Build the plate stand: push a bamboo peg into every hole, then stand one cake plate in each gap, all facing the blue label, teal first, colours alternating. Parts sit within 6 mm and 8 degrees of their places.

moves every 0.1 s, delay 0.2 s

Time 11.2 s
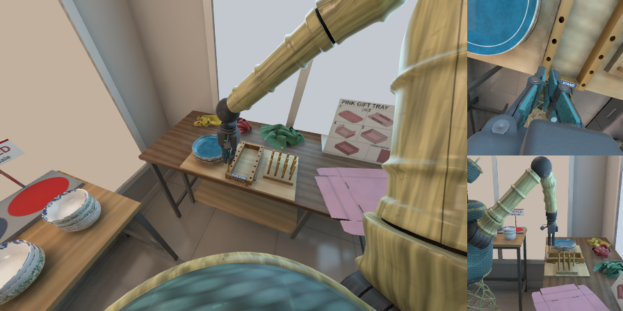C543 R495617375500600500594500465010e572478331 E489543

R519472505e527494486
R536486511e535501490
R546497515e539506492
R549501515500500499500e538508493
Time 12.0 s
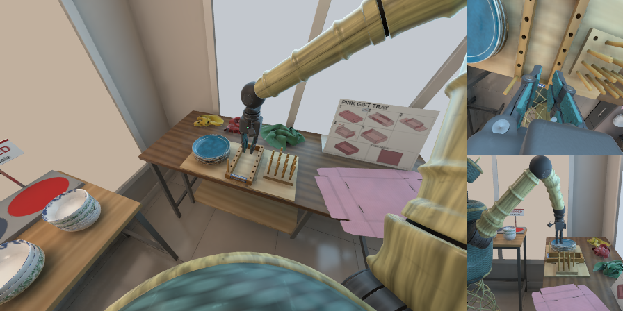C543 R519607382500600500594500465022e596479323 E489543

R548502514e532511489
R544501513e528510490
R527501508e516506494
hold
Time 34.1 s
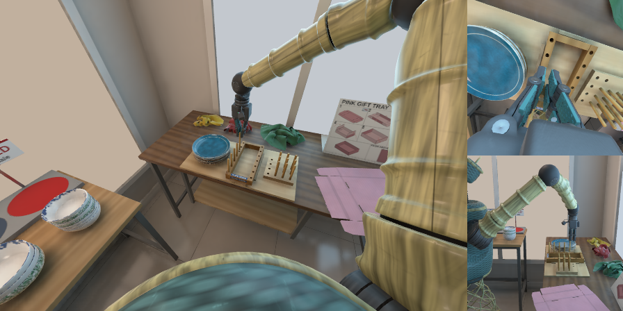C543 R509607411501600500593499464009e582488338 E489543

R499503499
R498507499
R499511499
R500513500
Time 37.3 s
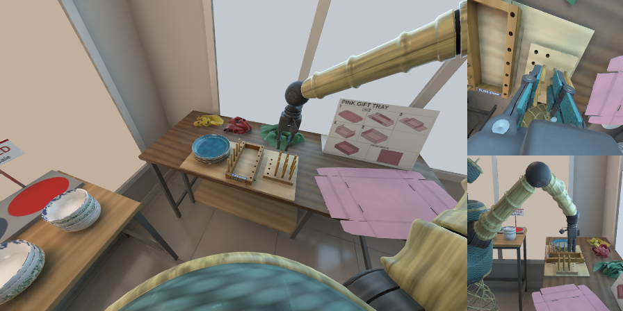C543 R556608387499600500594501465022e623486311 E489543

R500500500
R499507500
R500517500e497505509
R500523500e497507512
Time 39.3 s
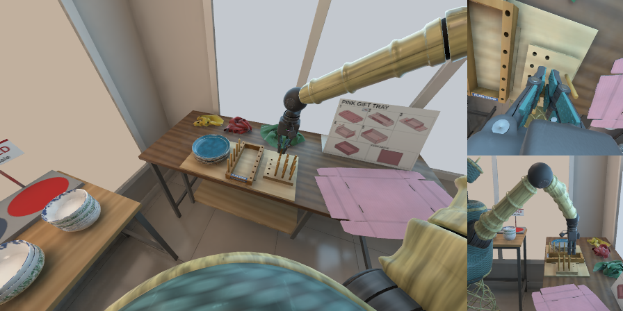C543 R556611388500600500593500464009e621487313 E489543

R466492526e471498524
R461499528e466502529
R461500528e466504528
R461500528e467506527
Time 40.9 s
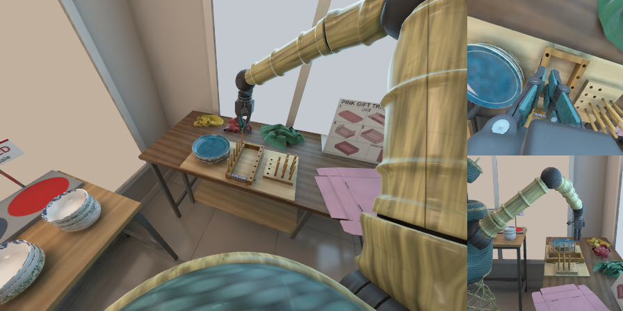C543 R513607421500600500593500464009e582492342 E489543

R499499500
hold
hold
hold
R500504499
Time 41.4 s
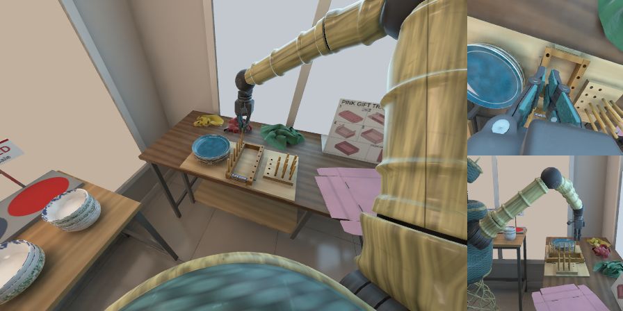C543 R513607421500600500593500464009e582492342 E489543

R499508498
R499511499
R500512500
R500515500
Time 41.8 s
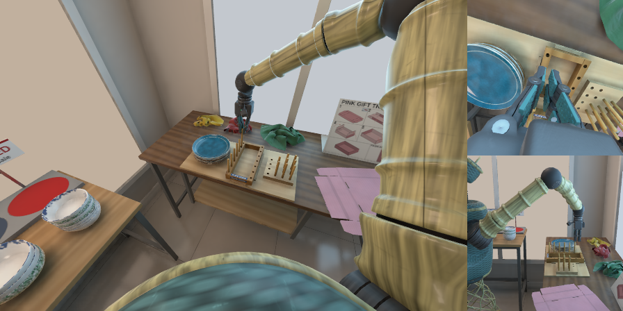C543 R512609420500600500593500464009e582493342 E489543

R500517500e499508506
R500513500e500507505
R500508499e500503503
Re500501501
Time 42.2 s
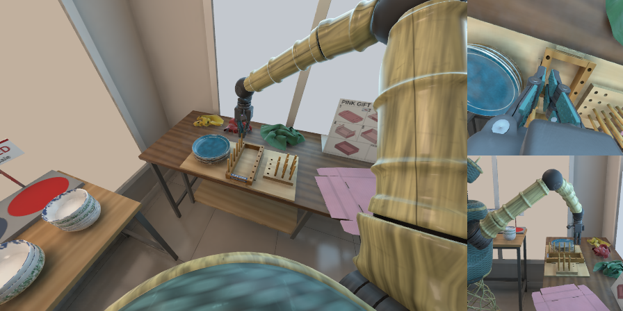C543 R512616420500600500593500464009e580495345 E489543

hold
hold
hold
R500501500500499500513
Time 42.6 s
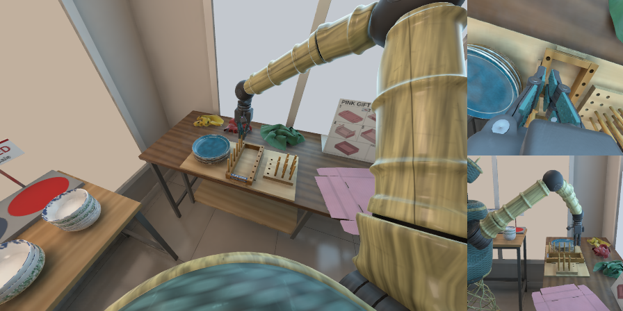C543 R512617420500600500593500464009e581496345 E489543

R500497500
R500480500
R503465496e507484486
R515471484e519483481
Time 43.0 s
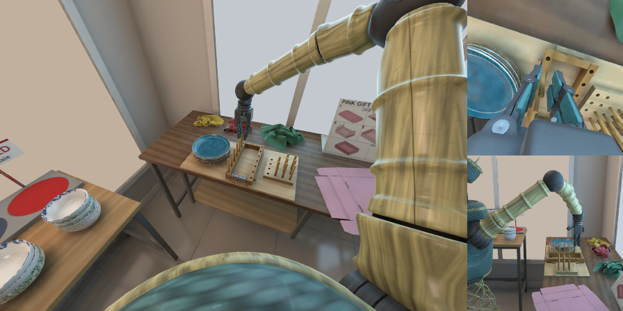C543 R512617420500600500594500465022e581496345 E489543

R528487472e529484477
R536498465e534486474
R537500463e535488473
R536501463500500499500e535491473
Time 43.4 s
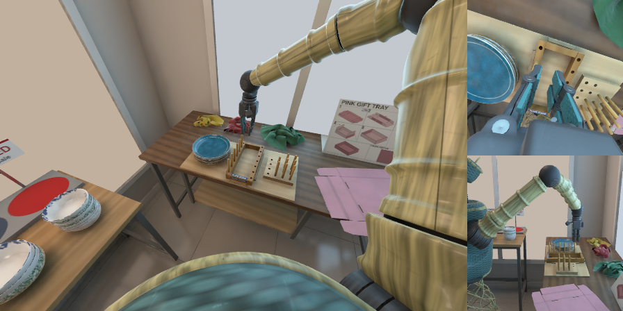C543 R519607414500600500594500465022e589489337 E489543

R537502462e535492471
R537502463e534493470
R538501462e535494468
R537501462e534496468
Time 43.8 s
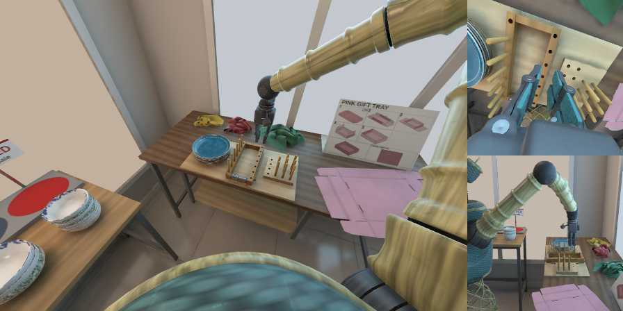C543 R535607397500600501594500465022e604484324 E489543

R534502465e531498469
R521502479
hold
R499500501
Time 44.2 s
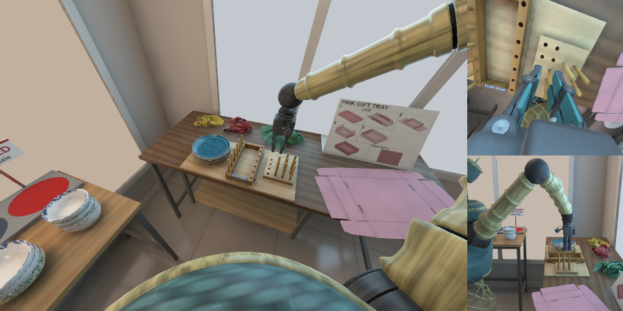C543 R551608381500600501594500465022e620483310 E489543

hold
hold
hold
R500500500
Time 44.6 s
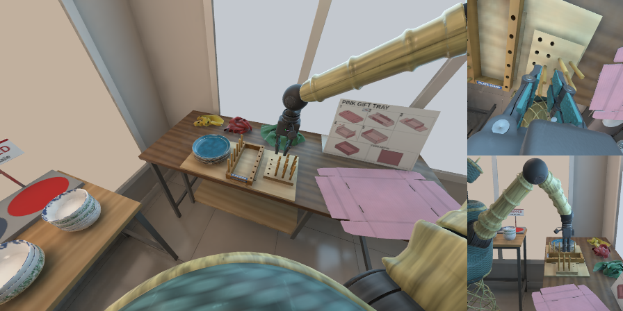C543 R553608379500600500594500465022e621482308 E489543

hold
hold
R501511500
R501522500
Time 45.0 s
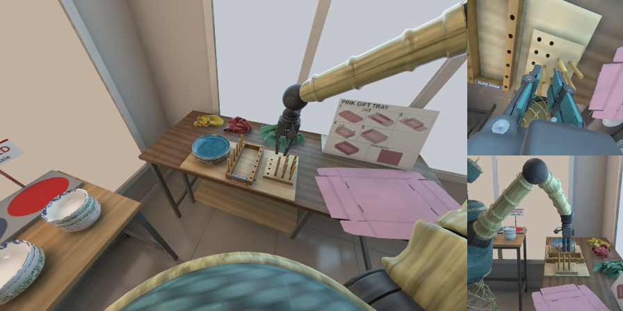C543 R553608379500600500594500465022e621482308 E489543

R500524500e497508513
R499520499
R500511499
hold
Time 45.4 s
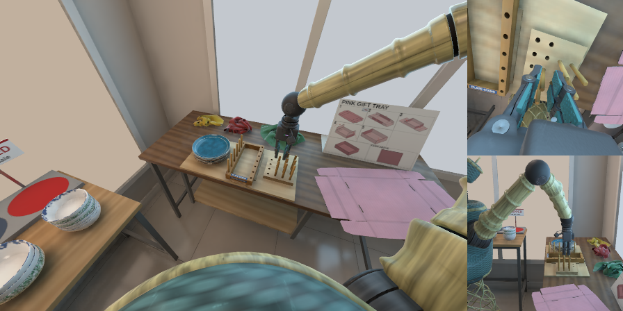C543 R553615379501600500594500465022e620484312 E489543

hold
R499500499500500500478
hold
hold
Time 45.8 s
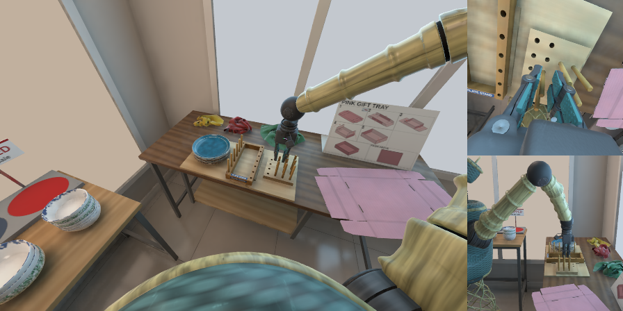C543 R553618379500600500594500465022e619485314 E489543

R500499500
R500496500
R500481500
R498465502e508492483
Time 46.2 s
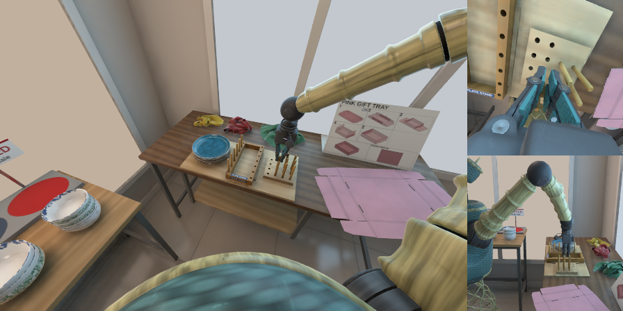C543 R553618379500600500594500465009e619485314 E489543

R490465512e499495494
R480476525e485497511
R472490537e474501526
R468498542e469505533
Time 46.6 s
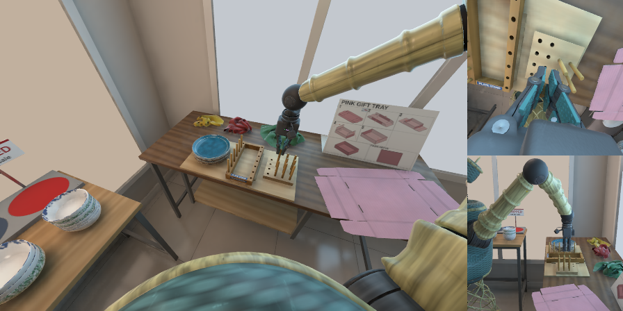C543 R552607382500600501594500465009e620483310 E489543

R468500542e467508534
R468501542e468510532
R467501543e468512532
R467501543e467513530
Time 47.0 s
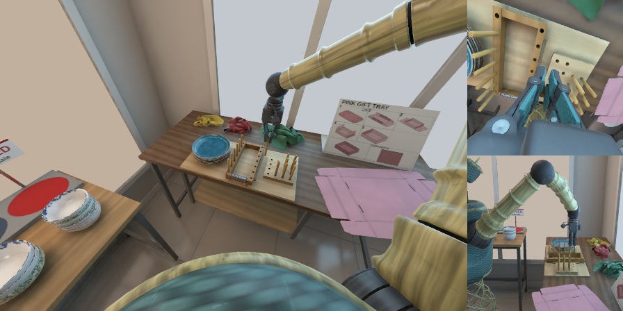C543 R539604399501600499594499465009e607484322 E489543

R467501543501500501500e466514529
R469503541e467516528
R474507535e472516524
R479510527e478516520
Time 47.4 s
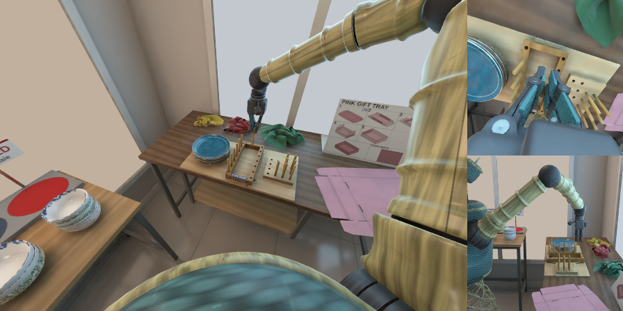C543 R525604418501600499594499465009e592490337 E489543

R489507514
R497502504
hold
hold
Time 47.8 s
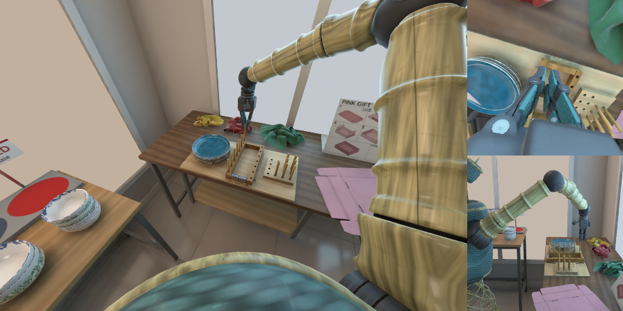C543 R516607429500600499594499465009e582496345 E489543

hold
hold
R499500499
hold
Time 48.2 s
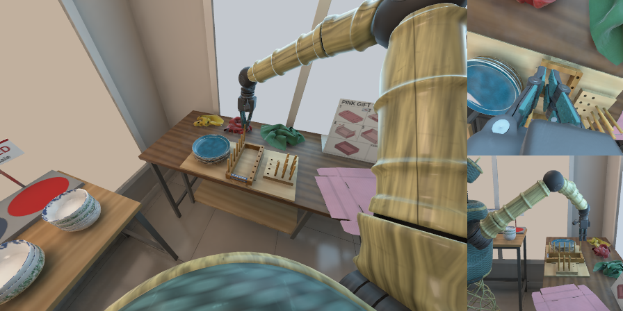C543 R516607430500600500594500465009e582496345 E489543

R499500500
hold
hold
hold
R499503499
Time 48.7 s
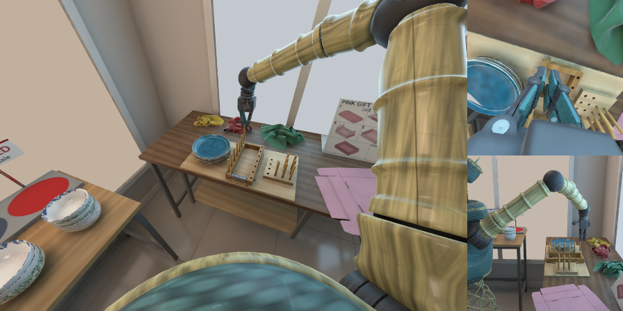C543 R516607430500600500594500465009e582496345 E489543

R499508499
R499511500
R499513500
R500516500
R500517499
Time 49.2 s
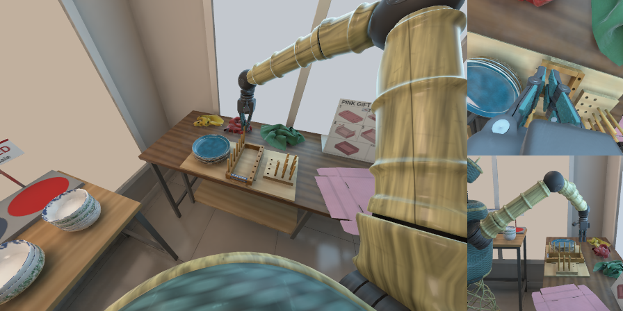C543 R516610430500600500594500465009e581497346 E489543

R500513500
R500507500
hold
R500502499
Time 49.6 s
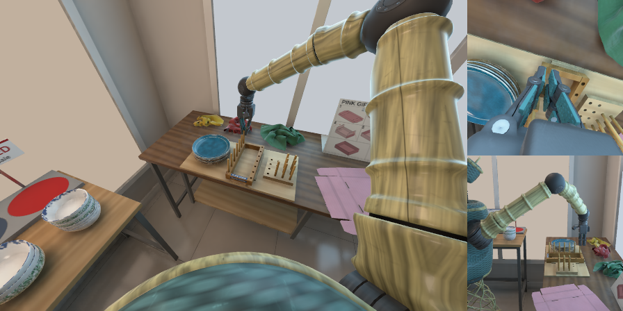C543 R516617429500600500594500465009e580500348 E489543

R500502500
hold
R500502500500500500513
R500501500e503502501
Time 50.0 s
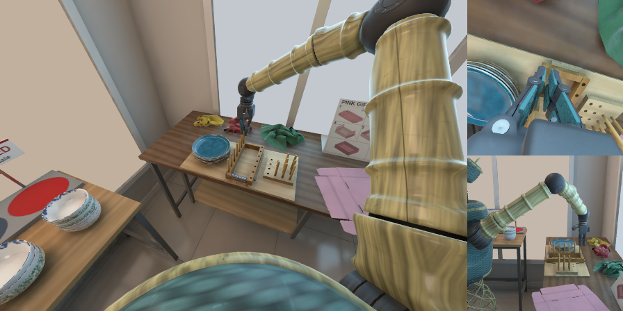C543 R516617430500600500594500465009e580500348 E489543

R500496500e503500499
R500479499e503492493
R502466496e506485487
R510471482e516481481
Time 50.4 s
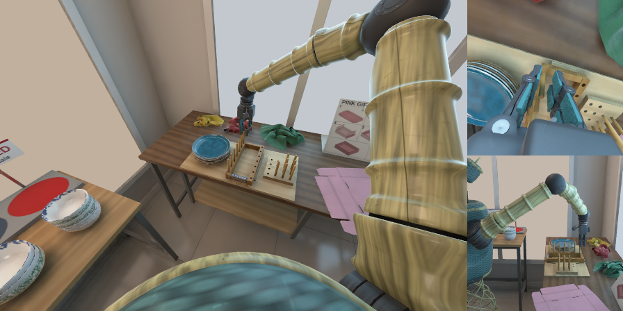C543 R516617429500600500594500465022e581500348 E489543

R519486467e525480477
R525496459e529481474
R526500456e530483473
R526501455e530486473
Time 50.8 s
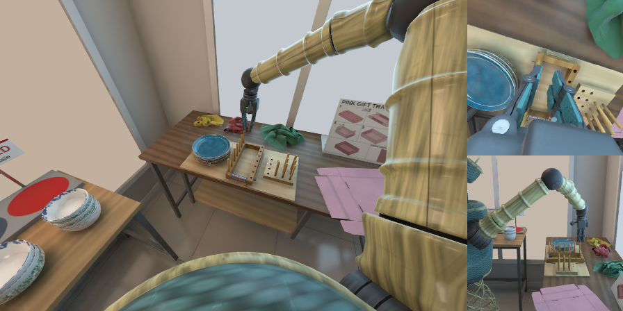C543 R520606422500600501594500465022e587492340 E489543

R526501455e529487472
R527502456e528488472
R526502456e527490471
R525501456e527491470
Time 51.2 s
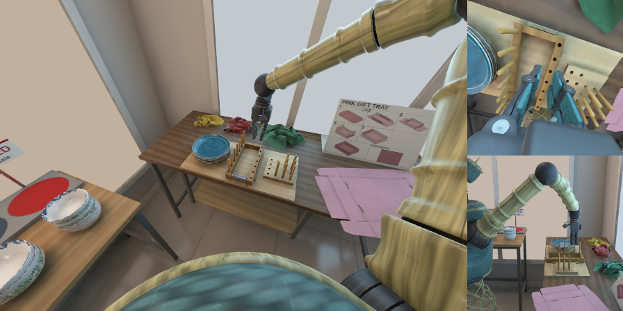C543 R532607402500600501594501465022e601485327 E489543

R526501455e527492469
R527501455e527493468
R524502459e525496470
R514501475e514498482
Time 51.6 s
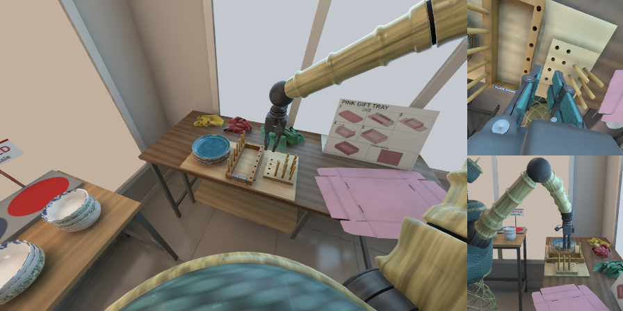C543 R543607383500600501594501465022e613481313 E489543

Re503499495
hold
hold
R501511499
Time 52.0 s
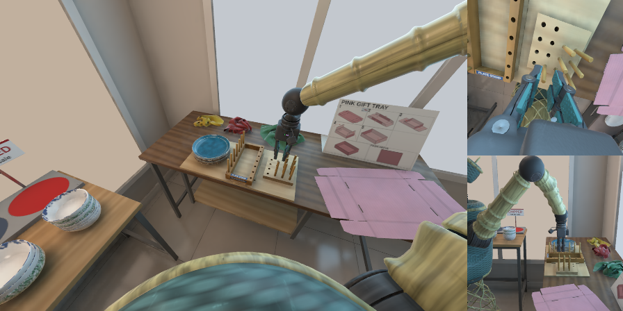C543 R550608371499600501594501465022e620479305 E489543

R502522499e495506513
R500525500e495507515
R500521500e494505513
R500511499e496503507
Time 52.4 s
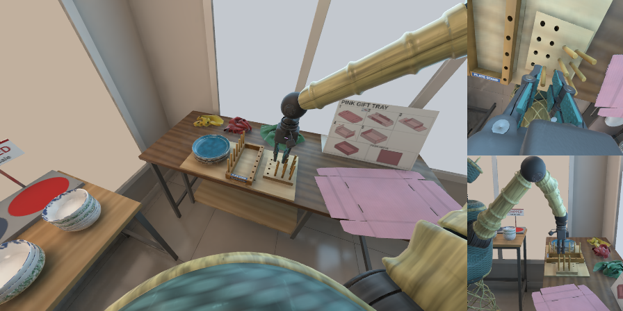C543 R550613371500600500594500465022e619481308 E489543

Re499501502
hold
R500499500500500500478
R500500500
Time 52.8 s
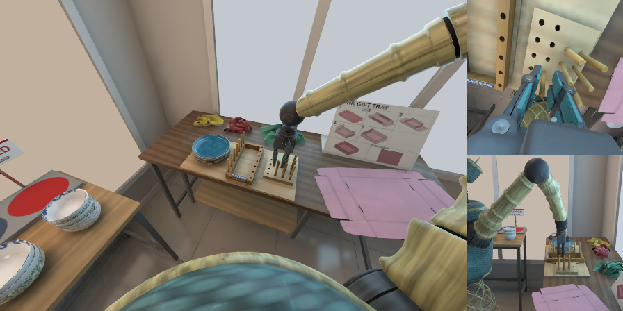C543 R550619371500600500594500465022e617482311 E489543

hold
hold
R499497500
R499483500
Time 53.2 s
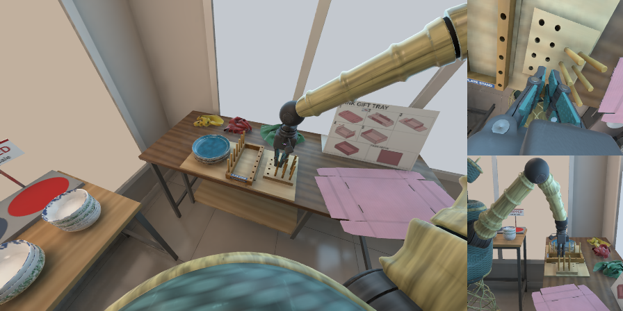C543 R550619371500600500594500465009e617482311 E489543

R498469500e507493482
R490467497e503492485
R481473495e493490492
R468485494e480489503
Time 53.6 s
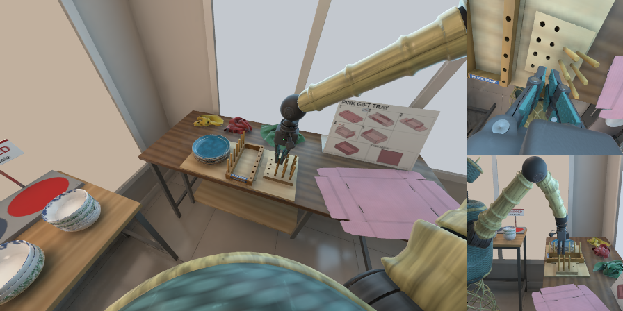C543 R550612371500600500594500465009e619480307 E489543

R459496492e471490512
R456501491e467491515
R458503491e468492515
R465507492e472495515
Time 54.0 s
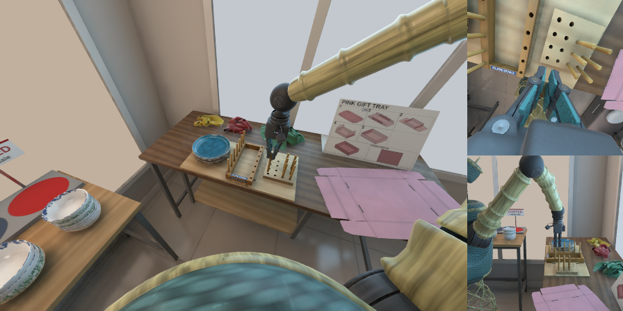C543 R537604369501600500594499465009e611475307 E489543

R473509494e477498513
R485506497e488500507
Re498501503
R500500500
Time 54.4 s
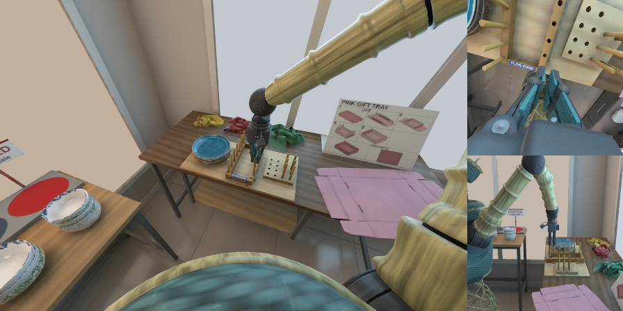C543 R522607365501600500594499465009e597472313 E489543

hold
R499501500
R500504499
R501508499
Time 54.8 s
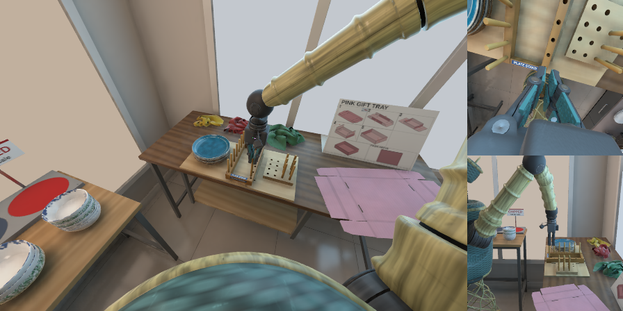C543 R521607365500600500594500465009e597472314 E489543

R501511500
R500513500
R499516500e494505509
R499517500e493506510
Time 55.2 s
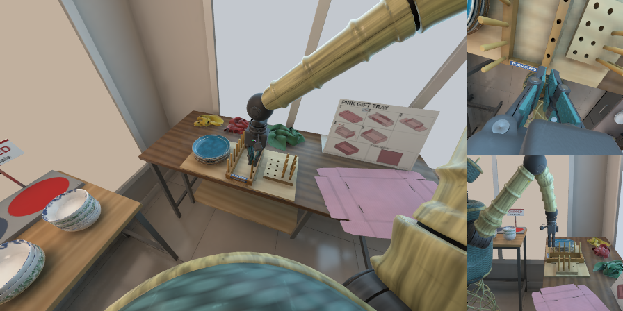C543 R521611365500600500594500465009e595473316 E489543

R500513500e495504507
R500507499e497501505
R500504499e498501503
hold
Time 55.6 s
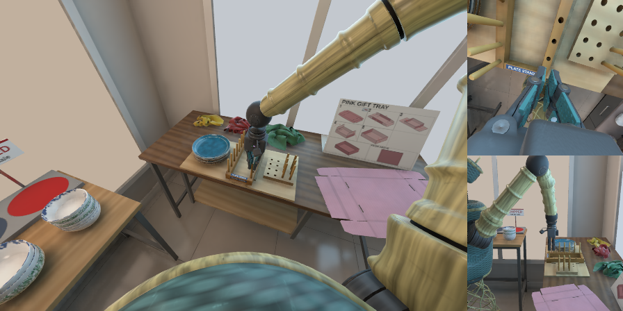C543 R521617365500600500594500465009e593475319 E489543

hold
hold
R500501500500500500513
R500497500
